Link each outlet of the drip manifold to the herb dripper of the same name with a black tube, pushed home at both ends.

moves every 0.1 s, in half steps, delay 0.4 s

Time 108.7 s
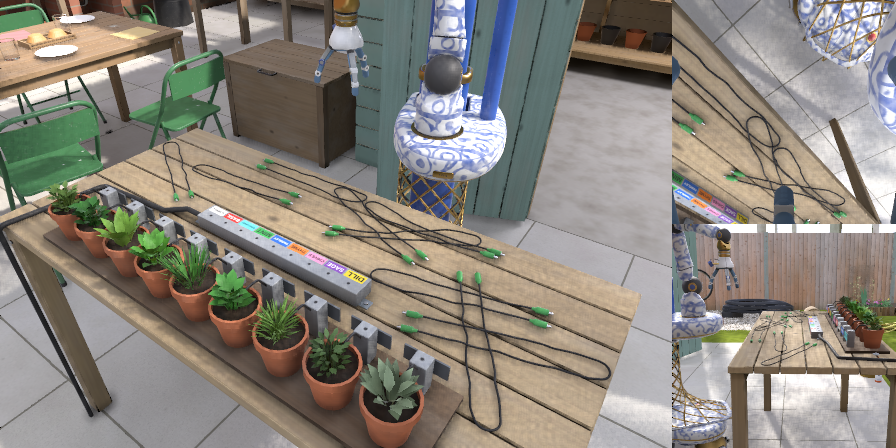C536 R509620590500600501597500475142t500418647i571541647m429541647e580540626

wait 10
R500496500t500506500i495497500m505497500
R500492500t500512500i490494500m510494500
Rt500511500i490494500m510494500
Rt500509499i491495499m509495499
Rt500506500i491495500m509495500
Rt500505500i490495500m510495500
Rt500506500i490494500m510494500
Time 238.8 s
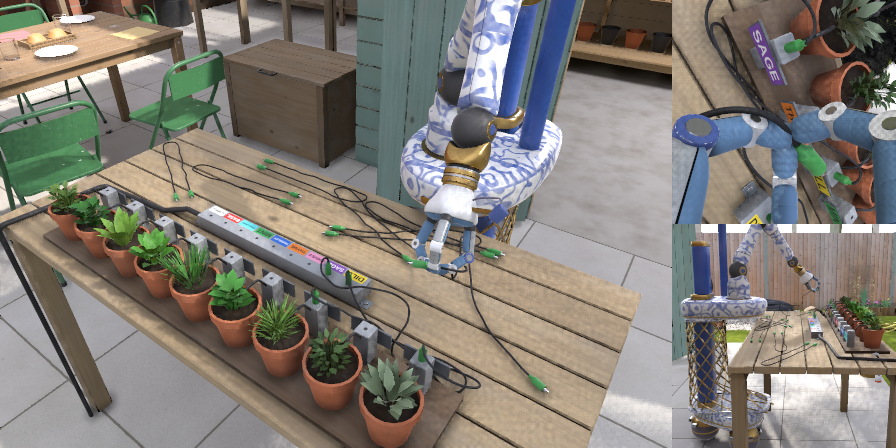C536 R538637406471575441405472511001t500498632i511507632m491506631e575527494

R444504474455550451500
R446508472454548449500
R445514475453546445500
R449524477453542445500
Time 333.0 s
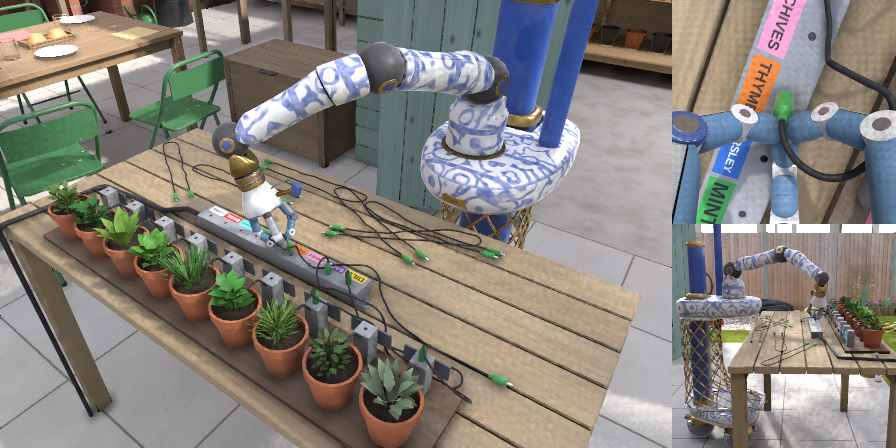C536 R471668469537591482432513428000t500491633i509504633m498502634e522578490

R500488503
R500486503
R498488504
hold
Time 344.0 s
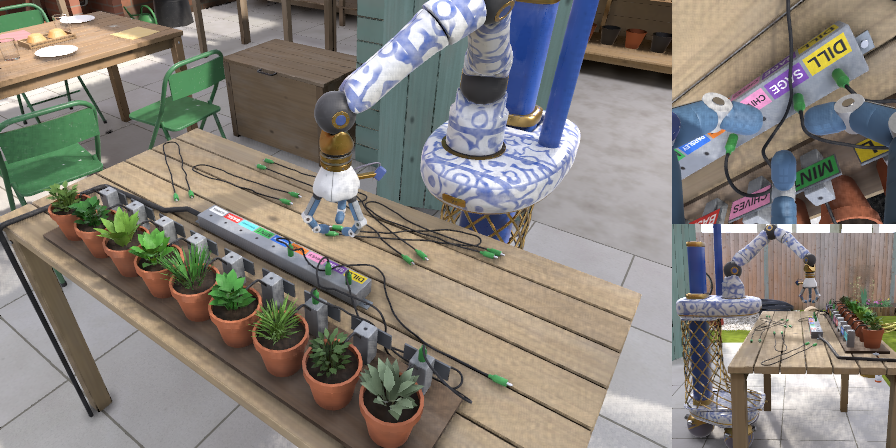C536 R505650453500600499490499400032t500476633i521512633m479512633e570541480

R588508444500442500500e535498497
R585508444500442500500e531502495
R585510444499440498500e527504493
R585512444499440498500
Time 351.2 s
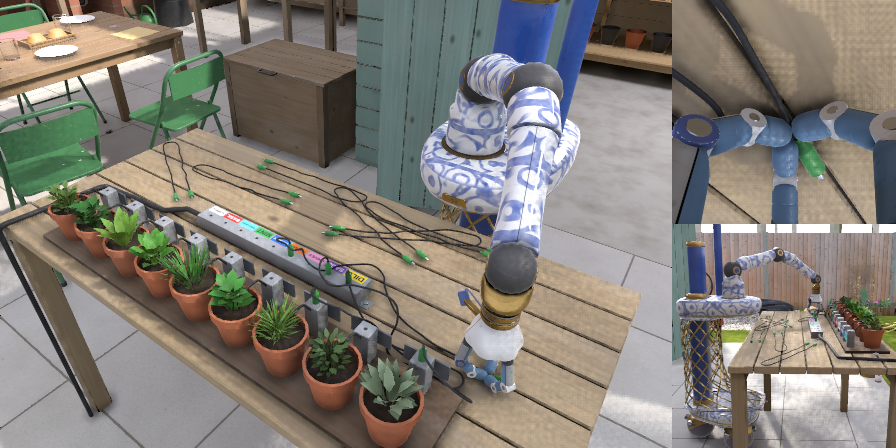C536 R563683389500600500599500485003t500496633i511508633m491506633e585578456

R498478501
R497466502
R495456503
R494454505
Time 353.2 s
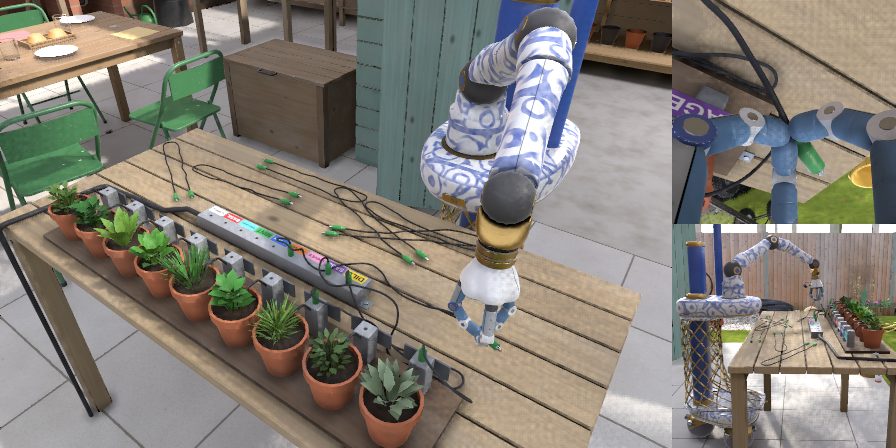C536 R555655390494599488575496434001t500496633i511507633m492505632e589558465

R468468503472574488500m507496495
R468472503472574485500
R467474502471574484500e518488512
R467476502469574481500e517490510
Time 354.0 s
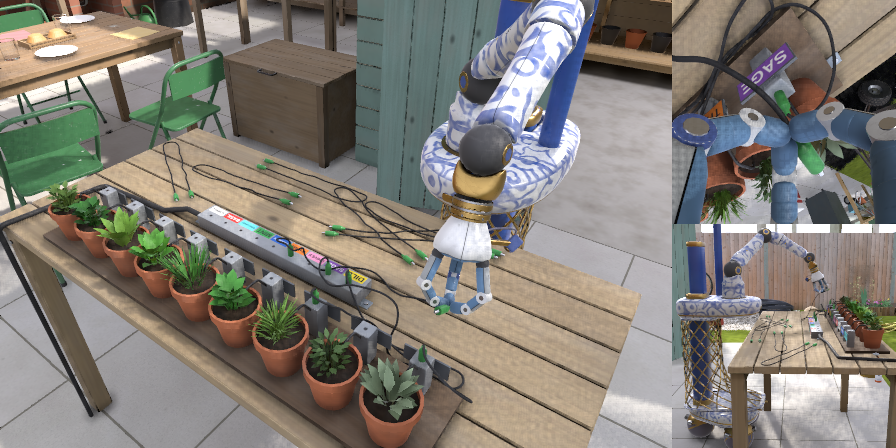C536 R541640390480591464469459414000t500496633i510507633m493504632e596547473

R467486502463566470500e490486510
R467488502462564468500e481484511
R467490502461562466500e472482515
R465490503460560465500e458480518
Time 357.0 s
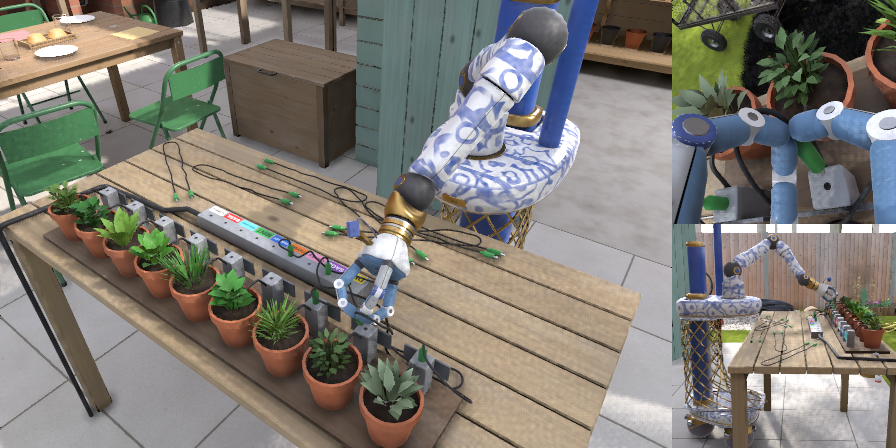C536 R508647392457547423475576560001t500496633i511506633m492505633e586558465

R504510502e519520489
R503510500e515520490
R502508499e513518491
R500508497e511518492
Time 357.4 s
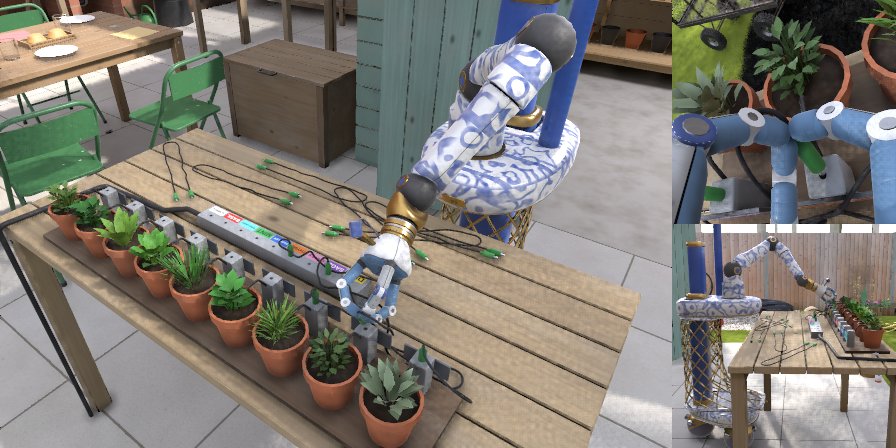C536 R509649393457547423475576560001t500496633i511506633m492505633e589560463

R500508497e511520492
R502508499e514520492
R502508499e514520492
R502508499e514520492
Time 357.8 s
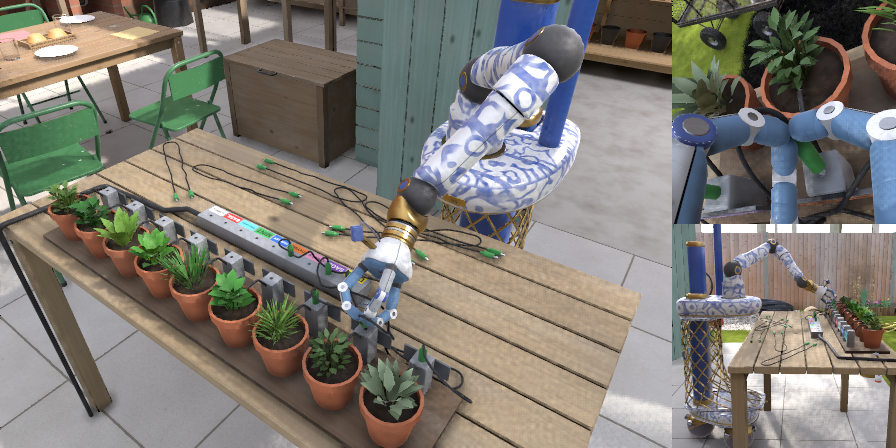C536 R509651393457547423475576560001t500496633i511506633m492505633e592564461

R498498501e497496502
R500496503i494498496m505497497
hold
Rt500505497
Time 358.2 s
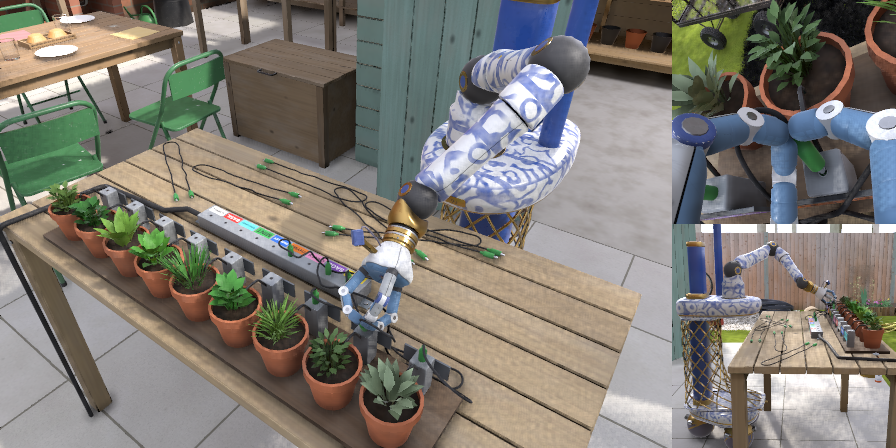C536 R509652393457547423475576560002t500495634i511505633m492504632e596569459

hold
hold
R501502502
R501504502t500505496i493497495m506497496
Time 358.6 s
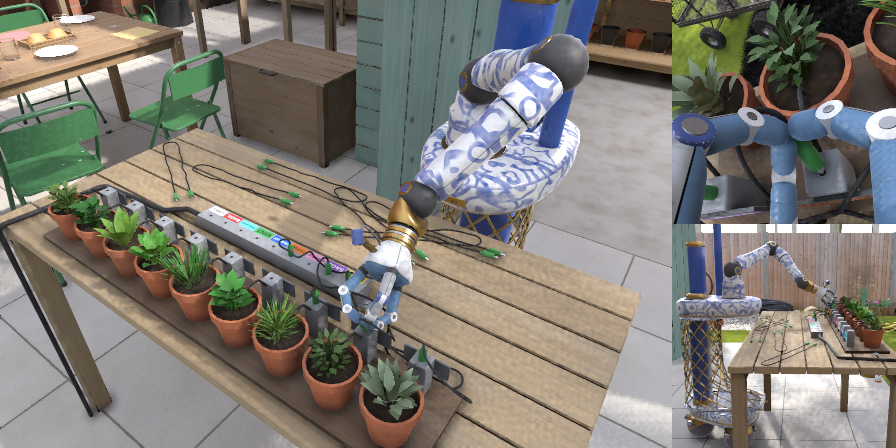C536 R509652393457547423475576560001t500495633i511506633m493504632e595567460

Rt500506496i492496495
Rt500507495i491496494m507496495
hold
hold
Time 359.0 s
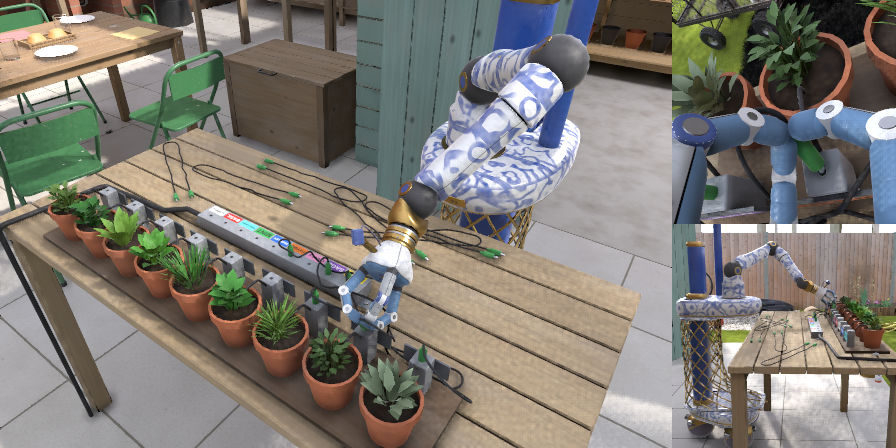C536 R509652393457547423475576560001t500496634i511506633m493504632e595568460

R501502504513500491500t500506496i493497495m506497496
R502502506526500484500m505497497e469450522
R503502508532500482500t500505497i494498496m504498497
R505502506532500482500
R503502508530500483500t500505497i494499497
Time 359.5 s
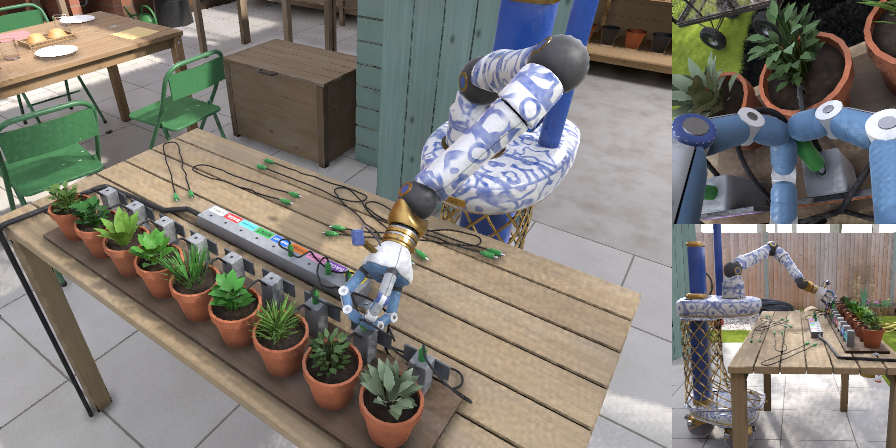C536 R510652393458550425477575563001t500495634i511505633m493504632e593565461

R501504509528500485500i494500497m504498498e417452542
R501498504524498485500t500504497i495500497m503498498e430468536
R500498503521498488500i495501498e461488518
R498500504520500490500e498508494
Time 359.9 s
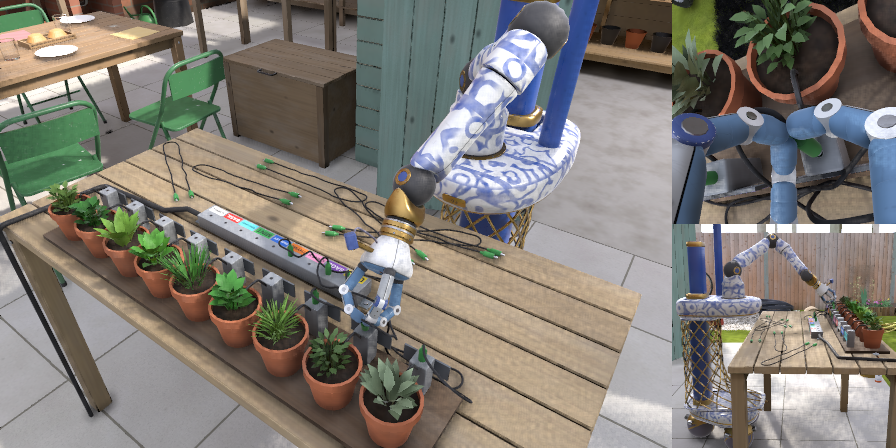C536 R510653395465570438486562578002t500495634i512504633m493504633e582553468

R499502506522500489500
R502504506526500484500
R502506506530502483500
R502508506533502484500
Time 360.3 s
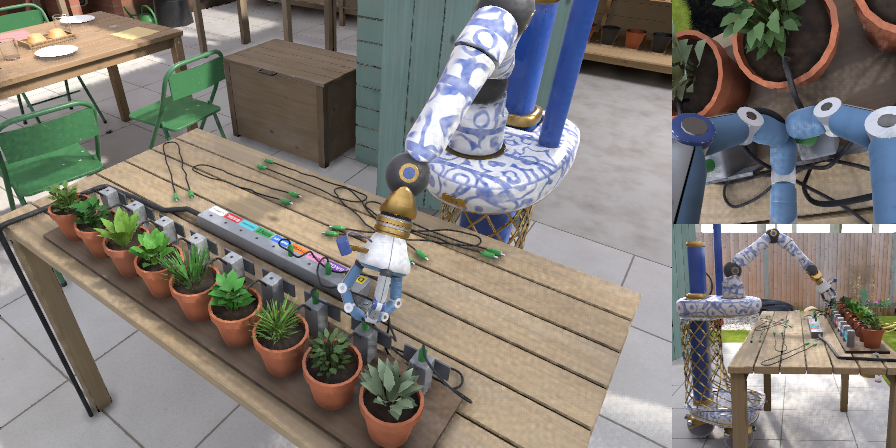C536 R511653396472582450491550586002t500495634i512503633m492504633e573550472

R503510505533500481500
R502512503533500481500
R498514501532500482500
R498516501532500482500
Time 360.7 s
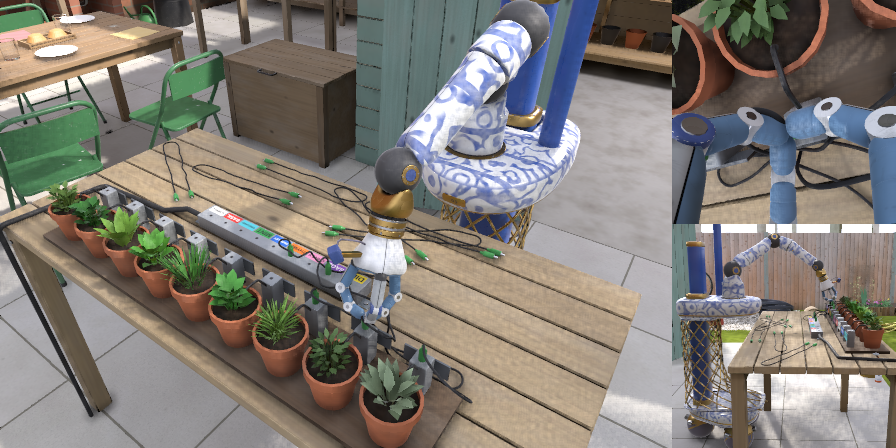C536 R511653397482593468496532595002t500495633i512503633m492504633e578558465

R500516503529500482500
R501516502517500490500
R504514502506500495500
R504512502
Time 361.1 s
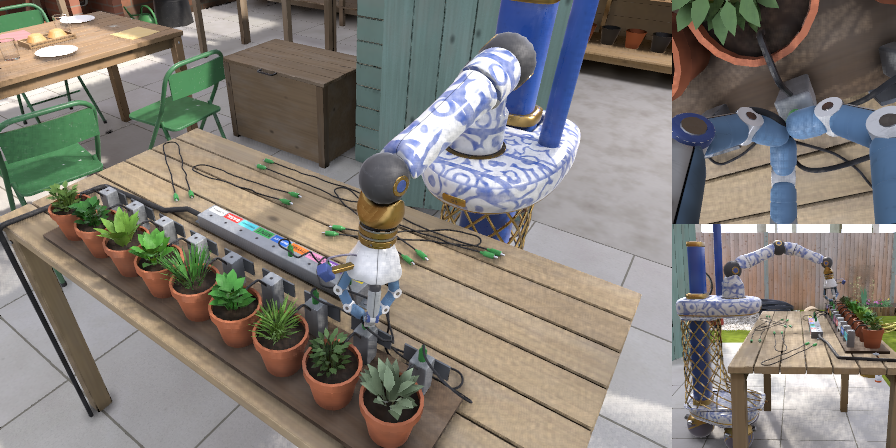C536 R511653398494599491499509600002t500495633i513504632m492504632e570571460

hold
Rt500506497i491498496m506496496
R504514502t500511493i485495491m512493490
R504516502i484494490m513492489
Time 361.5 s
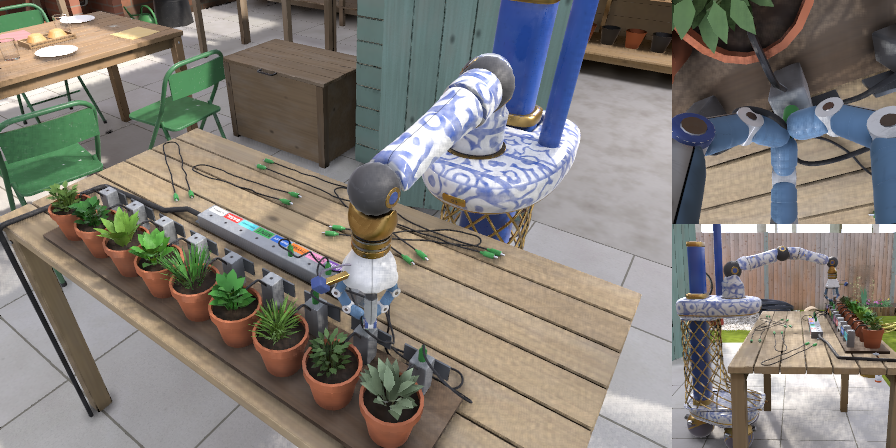C536 R511654398498600498499502600002t500495632i513504632m493504632e566576460

R503518500t500512492m514492489
R503522500i483493489m514491488
R503526500t500512491i482493488m515491487
R503528500t500513491i481492488m516490487
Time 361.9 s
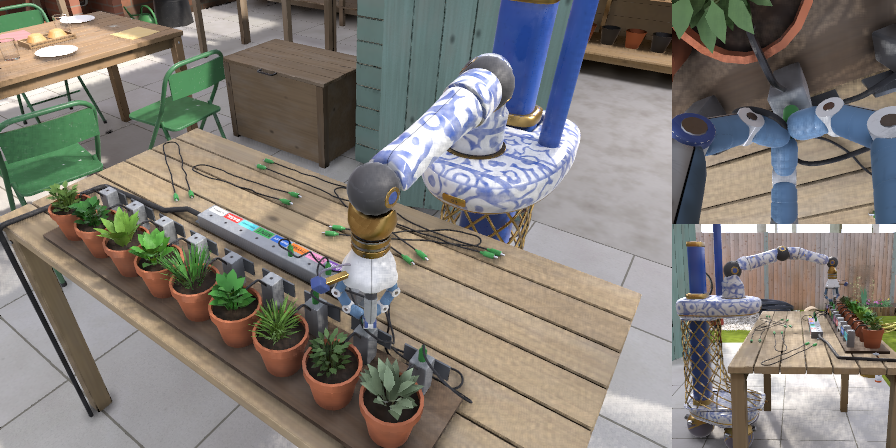C536 R511654398498600498499502600002t500496632i513504632m493505632e565576460

R503530500
R503532500t500514490i480491486m517490485
hold
Rt500514489i479490485m518489484
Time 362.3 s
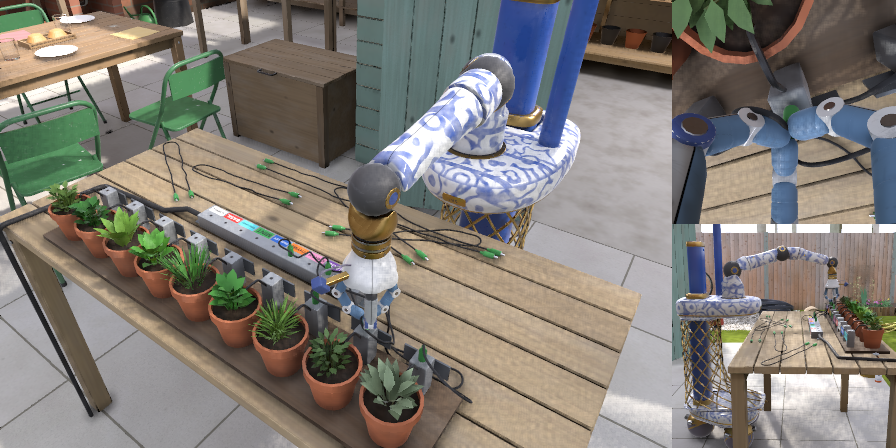C536 R511654398498600498499502600002t500496632i513504632m493505632e565576460

hold
Rt500515488i478490483m519488482
hold
Rt500516487i477489482m520488481
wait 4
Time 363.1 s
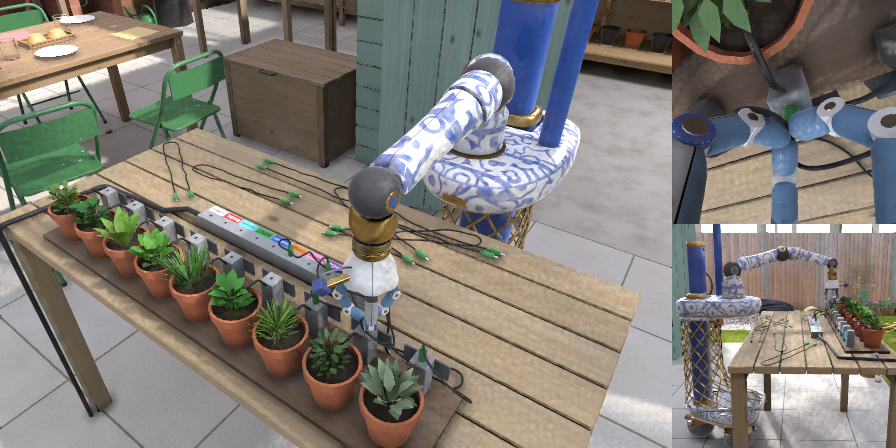C536 R512656398498600498499502600002t500496632i513505632m493505632e566577459

hold
hold
hold
R500522500
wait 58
R500516500t500515488i478490483m519488482
R501510502t500504494i487495491m509494491
R501506502t500488499i501503498m494502498
R501500502t500480502i508507501m487507501
R502496499t500479504i509509502m485509502
R502492499t500484501m490507502
R501490502t500490499i503503501m496503501
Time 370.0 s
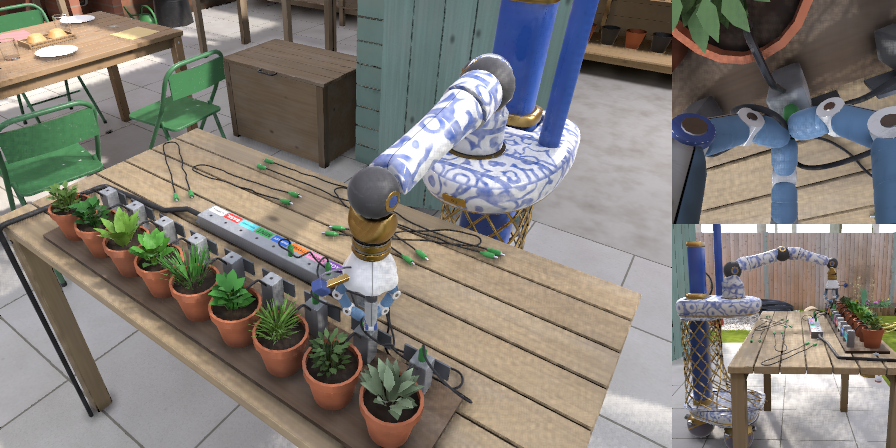C536 R512656399499600498499502600002t500495632i513504631m493504631e566576460

R502486503
R506480508t500499500
R510474515t500505500
R512468521500496500500t500506500i500499500
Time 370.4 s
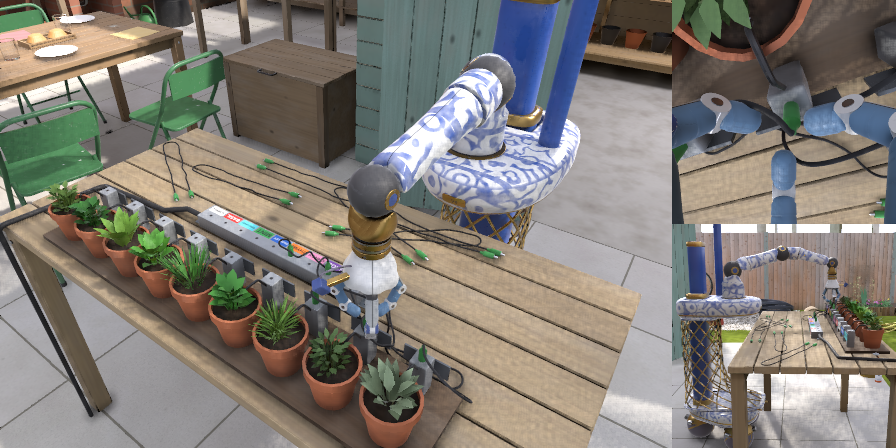C536 R512655399499600498499502600034t500473633i521512632m479512632e566576460

R511462529500490500500
R507458551500472500500
R506456574501450502500e532426534
R504464588501440502500
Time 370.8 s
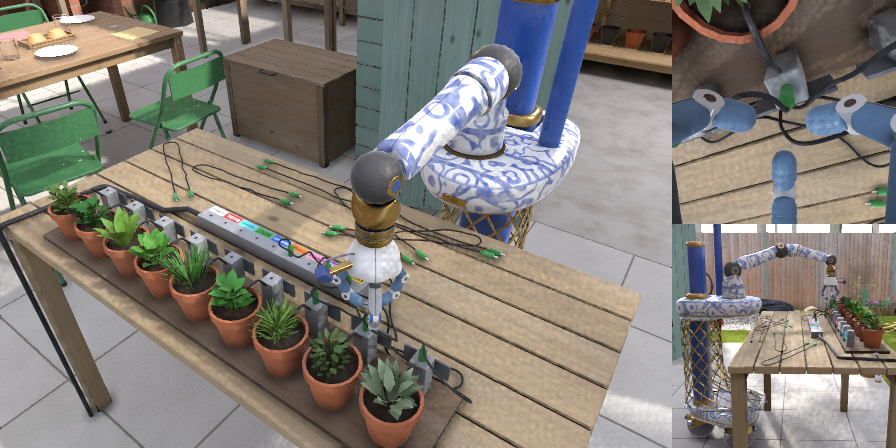C536 R513650401499600498499502600035t500473632i521513633m479512633e568571461

R501476590503436500500
R498486593503434500500
R495494592503434500500
R494502591503436500500
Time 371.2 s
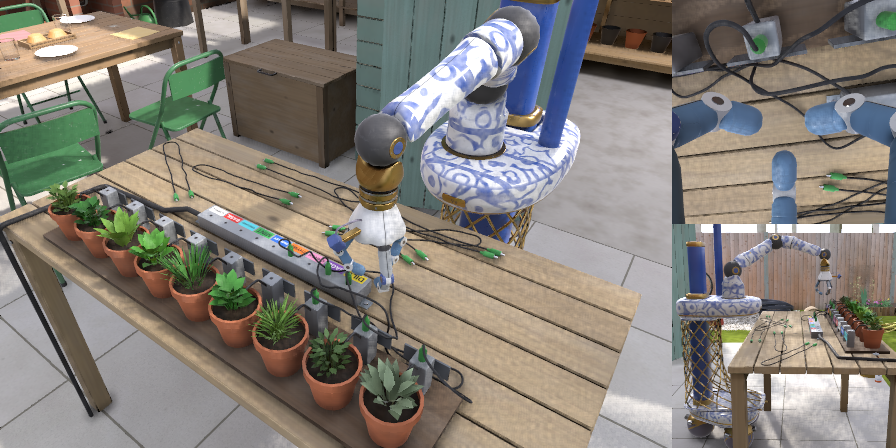C536 R515641413499600497472502596033t500476632i521512633m479512633e574558466

R494508591503436500500
R492514592501436502500
R493520589501436502500
R491526587501434502500
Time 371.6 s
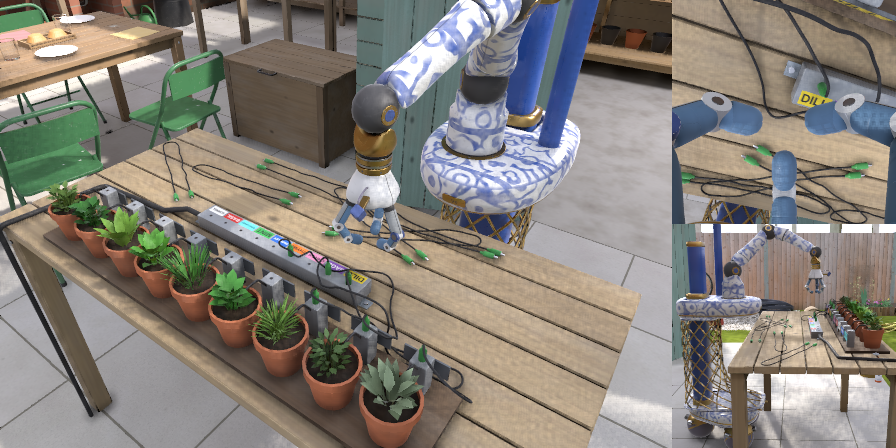C536 R515638434500600498430501572033t500476632i521512633m479512633e576543477

R491532583503436500500
R491542580503436500500
R491550573501440502500
R493544549501462502500
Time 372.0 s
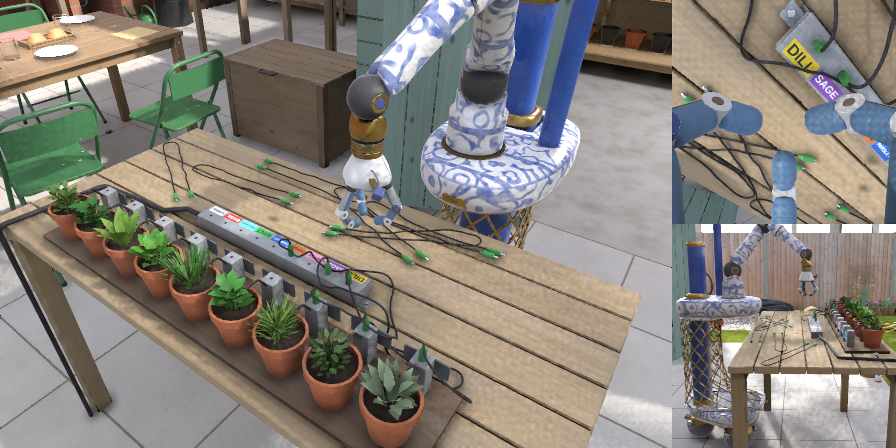C536 R513643456500600498403500524033t500476632i521512633m479512633e571533491

R497534527502484499500
R500520510
hold
R500500500
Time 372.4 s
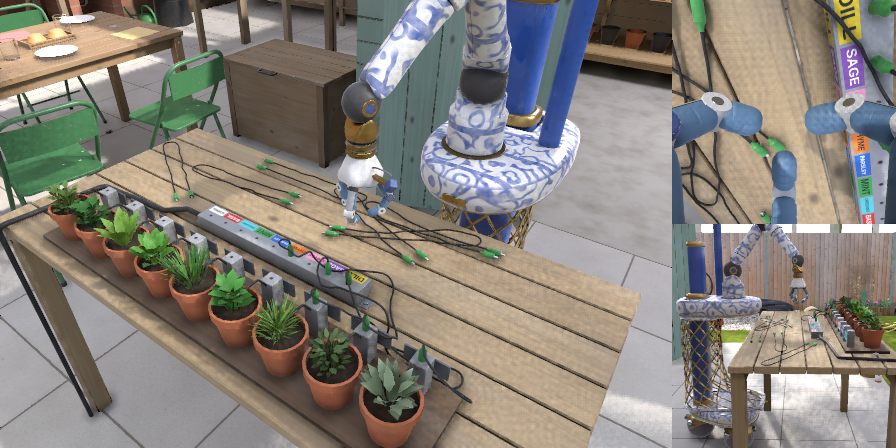C536 R512652471500600499401500484033t500476632i521512633m479512633e565532496

hold
hold
B496494500
B489485500
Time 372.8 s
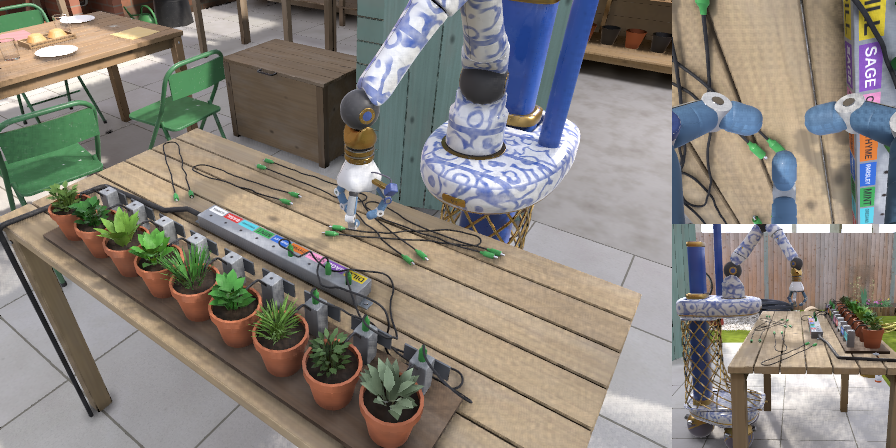C536 R512655472501600500402501482033t500476632i521512633m479512633e563532495

B483477500
B480473500
B480473500
B484479500
B490488500
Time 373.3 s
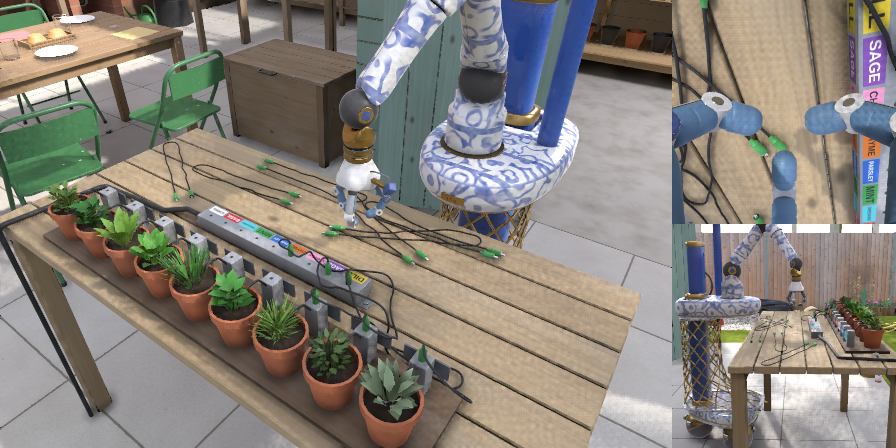C536 R511655475501600500402501482033t500476632i521512633m479512633e562533499

hold
hold
hold
hold
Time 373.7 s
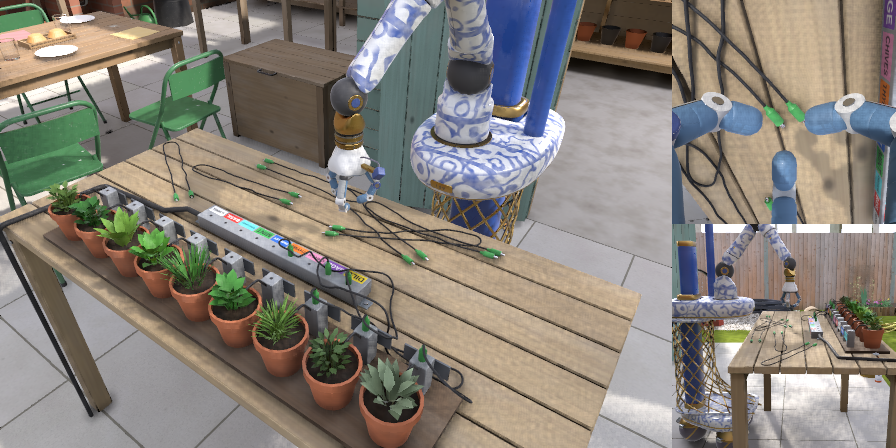C536 R507655489501600500402501482033t500476632i521512633m479512633e559533512

hold
hold
R500518500
R500538500
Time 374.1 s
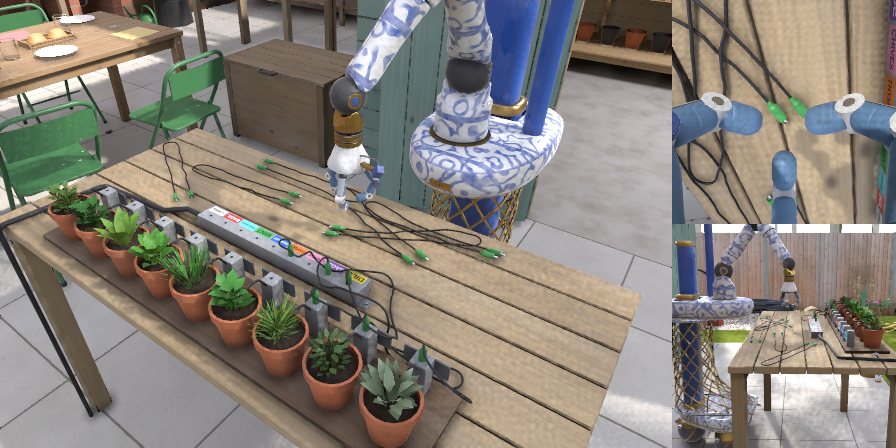C536 R507655490501600500402501482033t500476632i521512633m479512633e558533513

R499564498
R500582497501502502500
R499570498
R500544500
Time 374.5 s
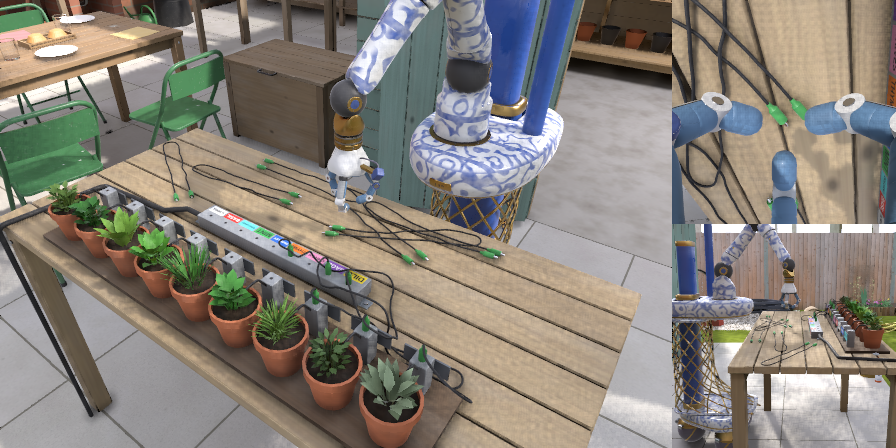C536 R507658490501600500402501482033t500476632i521512633m479512633e558533512

R501518502
hold
hold
R500500500
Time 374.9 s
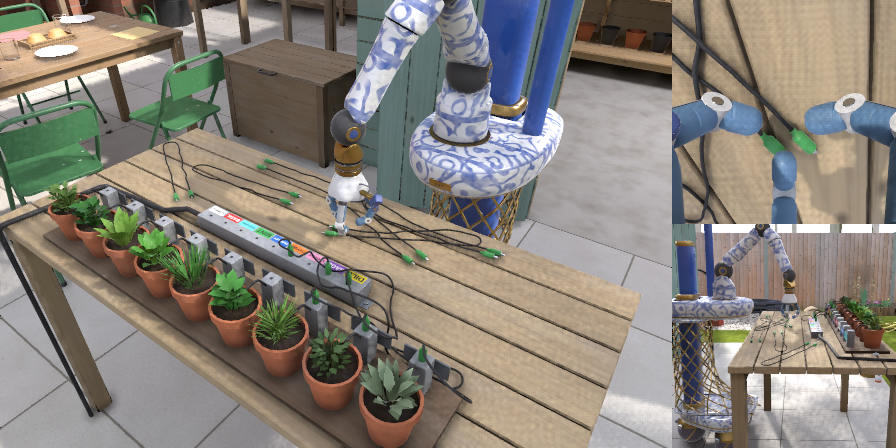C536 R507673490500600501401500483033t500476632i521512633m479512633e550542505

hold
R494500505500498500500
R488504511500496500500
R480512517500492500500
R477520519498486501500
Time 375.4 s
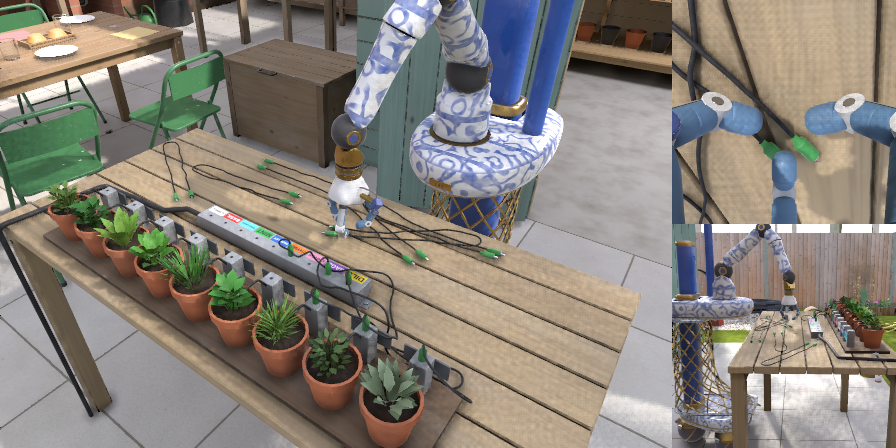C536 R507674490500600500401500483033t500476632i521512633m479512633e549542505

R478530518500486500500
R487536512500490500500
R494530505500494500500
R498518501
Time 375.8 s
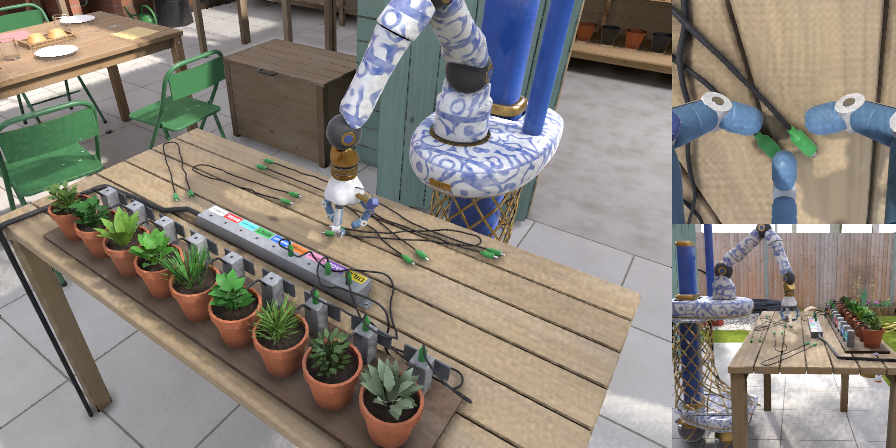C536 R504676492500600500402500478033t500476632i521512633m479512633e547543506

hold
R501502502
Rt500502499i496498498m503498498
Rt500505497i491496495m508495495
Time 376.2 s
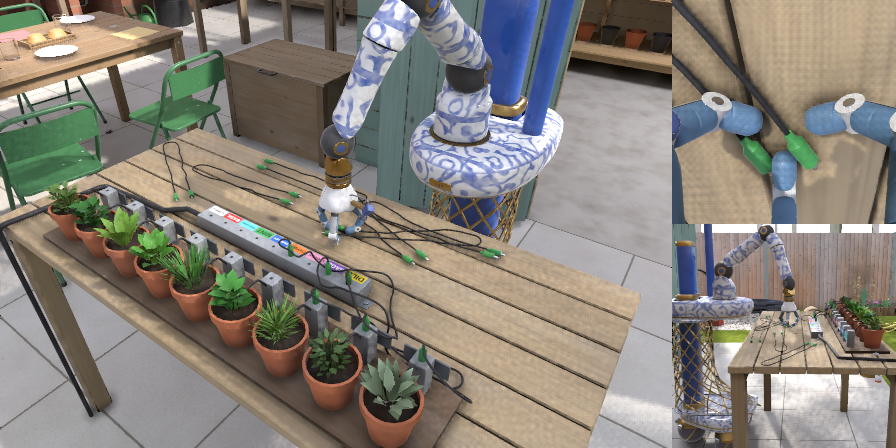C536 R502683495500600500404501472033t500476632i521512633m479512633e540548506

Rt500509496i487493493m512493493
Rt500498502i503502502m497501502
Rt500499503i502501504m498501504
Rt500501503i505503505m495503505
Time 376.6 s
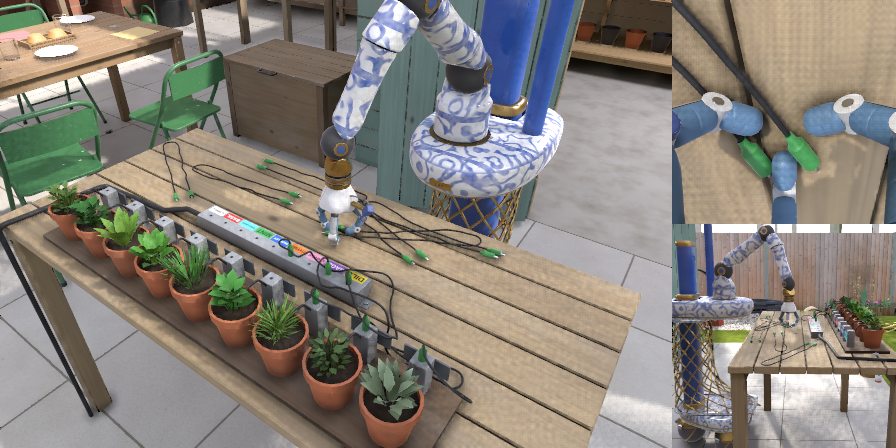C536 R502683495500600500404500471029t500477632i519511631m481511631e540548506

Ri502501502
Rt500505501
Rt500505500
hold
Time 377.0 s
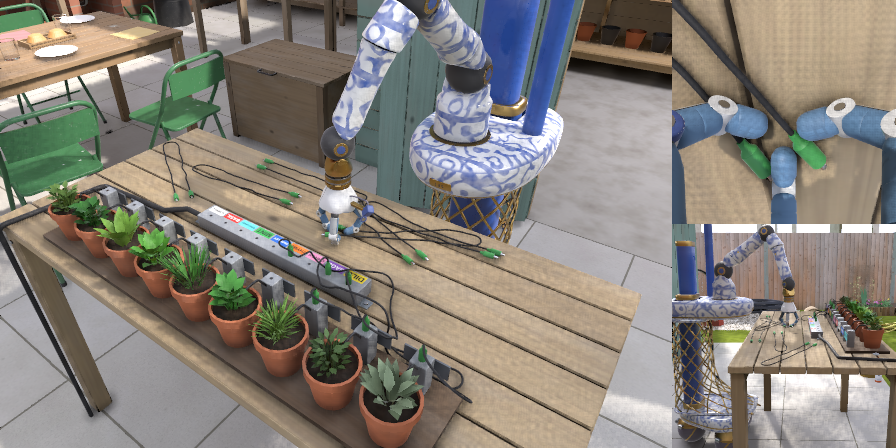C536 R502683495500600500404500472023t500480632i516509632m483510632e540548506

Rt500504500
Rt500503500
Rt500503501
Rt500504501
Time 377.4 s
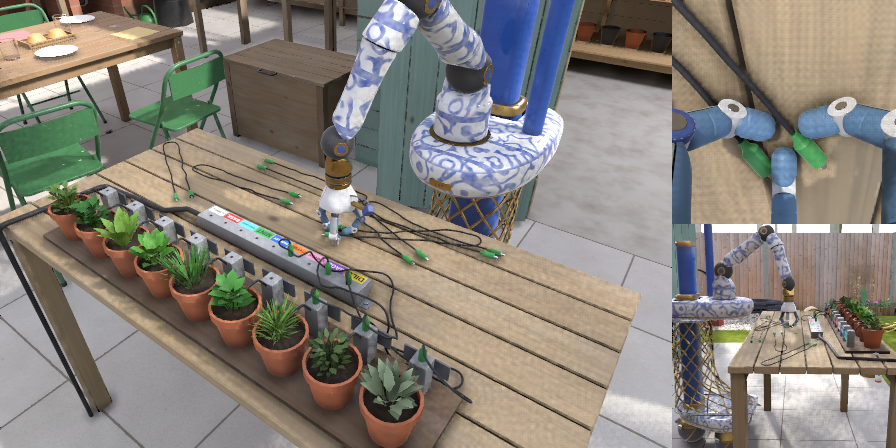C536 R502683495500600500404500472020t500485632i517510632m483510632e540548506

hold
Rt500504500
Rt500504500
Rt500504500
